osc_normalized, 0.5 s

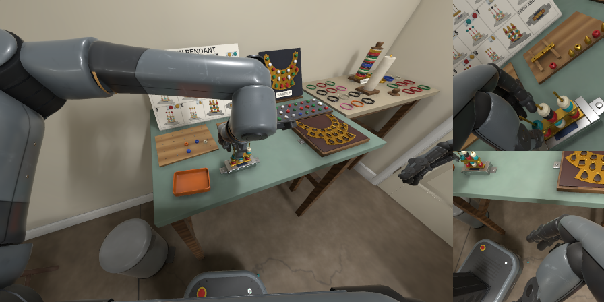R 266 -435 1015, -60 47 -65, 79 25 -56, 96, tips 17 -13 122, 29 106 123, 6 107 125, -18 107 121. L 451 -40 933, 1 -1 -100, -95 -32 -1, 23, tips 17 -27 123, 25 -67 125, 6 -66 124, -13 -40 66. Base. Head -2 46. Camera 131 -3 1267, 69 -2 -72, -4 -100 0

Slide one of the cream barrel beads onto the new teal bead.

[0.000, 0.000, 0.000, 0.000, 0.000, 0.000, -1.00, 0.000, 0.000, 0.000, 0.000, 0.000, 0.000, 0.000, 0.000, 0.000, 0.000, 0.000, 0.000, 0.039, -0.145, 0.214, 0.049, -0.143, 0.000, 0.51, 0.000, 0.000, 0.000, 0.000, 0.000, 0.000, 0.000, 0.000, 0.000, 0.000, 0.000, 0.000, 0.000, 0.000, 0.000, 0.000, 0.000]
